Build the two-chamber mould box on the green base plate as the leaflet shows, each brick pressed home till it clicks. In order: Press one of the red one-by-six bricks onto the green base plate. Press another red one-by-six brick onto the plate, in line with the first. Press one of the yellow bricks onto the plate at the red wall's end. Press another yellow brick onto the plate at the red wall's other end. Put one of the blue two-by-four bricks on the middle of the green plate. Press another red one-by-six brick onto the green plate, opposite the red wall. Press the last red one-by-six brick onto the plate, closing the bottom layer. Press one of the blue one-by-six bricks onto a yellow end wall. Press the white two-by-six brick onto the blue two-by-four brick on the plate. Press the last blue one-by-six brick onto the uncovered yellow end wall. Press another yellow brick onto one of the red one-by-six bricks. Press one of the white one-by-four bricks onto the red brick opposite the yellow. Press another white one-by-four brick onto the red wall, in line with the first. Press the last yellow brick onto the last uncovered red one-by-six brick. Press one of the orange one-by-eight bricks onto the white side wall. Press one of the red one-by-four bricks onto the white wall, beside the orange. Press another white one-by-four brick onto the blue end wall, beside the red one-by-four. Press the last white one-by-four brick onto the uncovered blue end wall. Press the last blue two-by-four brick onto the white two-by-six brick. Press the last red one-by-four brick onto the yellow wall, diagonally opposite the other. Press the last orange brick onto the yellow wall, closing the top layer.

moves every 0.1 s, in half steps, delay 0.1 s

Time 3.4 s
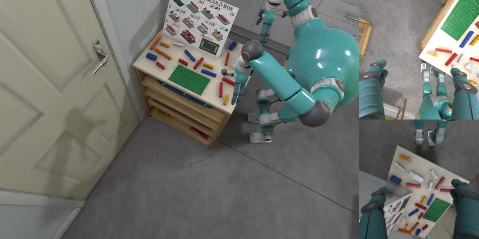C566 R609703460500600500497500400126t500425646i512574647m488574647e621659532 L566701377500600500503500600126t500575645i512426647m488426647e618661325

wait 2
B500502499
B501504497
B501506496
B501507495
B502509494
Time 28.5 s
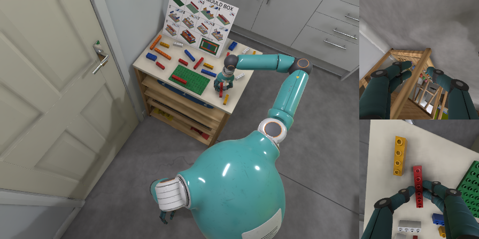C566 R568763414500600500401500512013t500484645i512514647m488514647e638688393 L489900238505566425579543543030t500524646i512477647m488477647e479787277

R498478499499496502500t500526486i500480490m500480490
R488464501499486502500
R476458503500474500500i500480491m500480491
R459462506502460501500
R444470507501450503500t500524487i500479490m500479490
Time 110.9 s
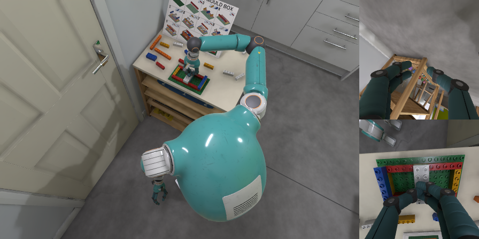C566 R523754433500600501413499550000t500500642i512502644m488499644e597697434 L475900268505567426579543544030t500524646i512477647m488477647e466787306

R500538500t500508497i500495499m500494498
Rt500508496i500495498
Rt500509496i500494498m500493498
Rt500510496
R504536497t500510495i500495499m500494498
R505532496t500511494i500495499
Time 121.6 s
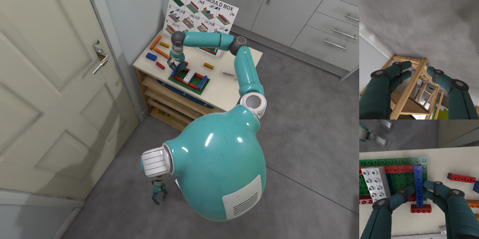C566 R503754445498600502413497550020t500481645i512518645m488518646e579698435 L475900268505566425579543544030t500524646i512477647m488477647e466787306

R552476513500540500500t500498501i500503501
R568490517498554499500t500498500e564486499
R574500518496564498500e565488495
R572502517498570499500m500501500e562492493
R570504518498574499500e561494491
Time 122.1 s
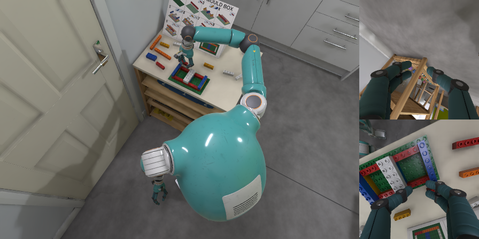C566 R520750449499600502445498583026t500478645i512521646m488521647e595694434 L475900268505566425579543544030t500524646i512477647m488477647e466787306

R570504518498574499500
R570506518498572499500
R570506518497572501500
R570508518497570501500
R568508517497564501500
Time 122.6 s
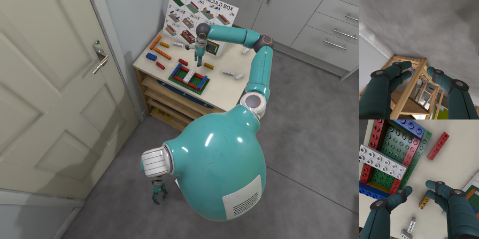C566 R539751453500600501510499599027t500477645i512521646m488521647e611694430 L475900268505566425579543544030t500524646i512477647m488477647e466787306

R562512516498552499500
R552514513500540500500
R536518509500526500500
R520518506500514500500
R508516502
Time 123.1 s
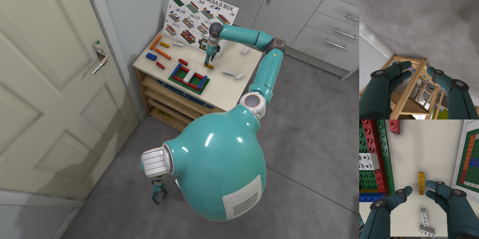C566 R552755457500600500547500588027t500477645i512521646m488521647e620694426 L475900268505566425579543544030t500524646i512477647m488477647e466787306

R502510501500502500500
R500506500
hold
hold
hold
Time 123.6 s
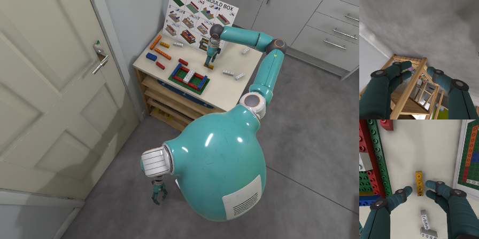C566 R553757457500600500549500587027t500477645i512521646m488521647e620694426 L475900268505566425579543544030t500524646i512477647m488477647e466787306

hold
R502506501500498500500
R502512501500496500500e501496498
R502520501
R500526500t500504500i500496500m500496500
R500526500m500495500
R500516500t500504500i500495500m500495500
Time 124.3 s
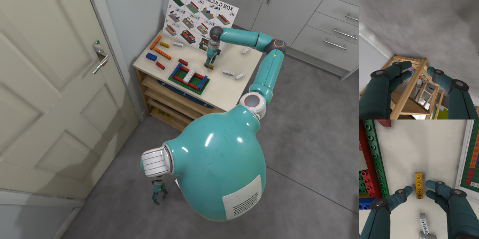C566 R553762457500600500547500588024t500479645i512520646m488520647e620695426 L475900268505566425579543544030t500524646i512477647m488477647e466787306

Rt500504500i500495500m500495500
R500502500t500504500i500495500m500495500
Rt500504500i500496500
Rt500506498i500496498m500495498
R500488500t500517492i500487494m500487494
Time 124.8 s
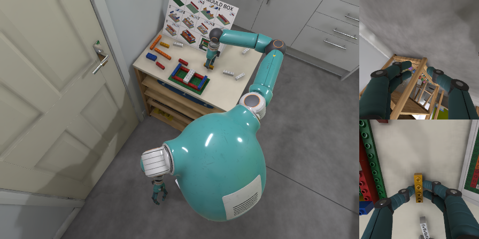C566 R553763457500600500547500588014t500484645i512514647m488514647e620695426 L475900268505566425579543544030t500524646i512477647m488477647e466787306

R499474497t500526485i500480490m500479490
R491458486499500497500t500524487i500482492m500481491
R479450471501502494500t500524487i500481491m500480491
R458450447501502489500t500525487i500479491m500479490
R444458429499502488500t500526486i500479490m500478490
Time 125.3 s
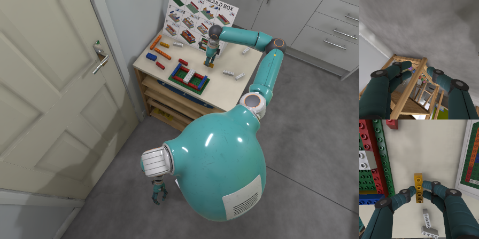C566 R551755454502600500548499588010t500486644i512513646m488513646e619693427 L475900268505566425579543544030t500524646i512477647m488477647e466787306

R445470431501502489500
R455482443500502491500e454490515
R468492457e461488509
R481500472499502497500t500525487m500479490e477496506
R490506488
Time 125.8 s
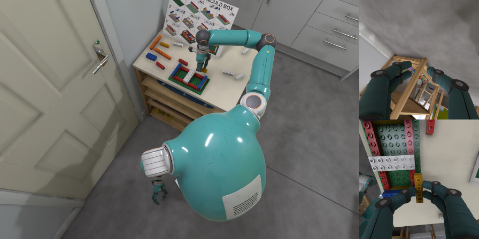C566 R538748437511599501549494587009t500486644i512513646m488513646e605690431 L475900268505566425579543544030t500524646i512477647m488477647e466787306

R496510495
R498508499
R500504500
R502502501
R502502501
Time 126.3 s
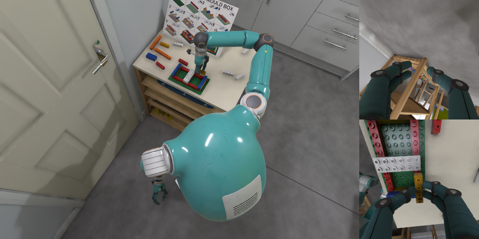C566 R537750436511599501550494587009t500486644i512513646m488513646e605691431 L475900268505566425579543544030t500524646i512477647m488477647e466787306

hold
hold
hold
R498504499497500501500
R498510499496500503500
R500514500
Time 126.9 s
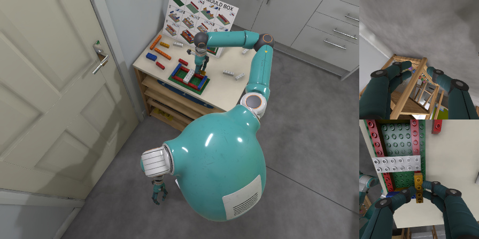C566 R537751436510599499550496587009t500486644i512513646m488513646e605692431 L475900268505566425579543544030t500524646i512477647m488477647e466787306

R500514500
R497510501
R496506503
R497504501501500503500
R500506500504500506500
